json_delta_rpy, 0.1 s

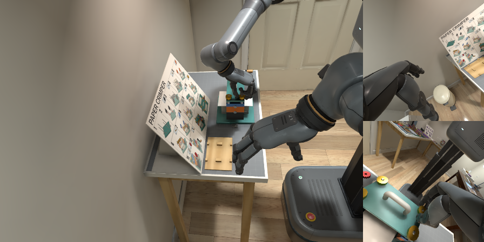R 496 -44 942, 0 0 -100, -100 1 0, 20, tips 17 27 124, 25 63 125, 6 63 125, -13 40 67. L 478 427 1159, 0 0 -100, -100 -1 0, 96, tips 17 13 122, 29 -106 123, 6 -107 125, -18 -107 121. Base. Camera 563 774 1609, 17 -70 -69, -99 -10 -14

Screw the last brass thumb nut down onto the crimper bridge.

{"right": {"grip": 0.03, "thumb": {"thumb_x": -0.1, "thumb_y": 2.5, "thumb_z": -1.1}, "middle": {"middle_x": 0.0, "middle_y": -2.0, "middle_z": -0.2}}}
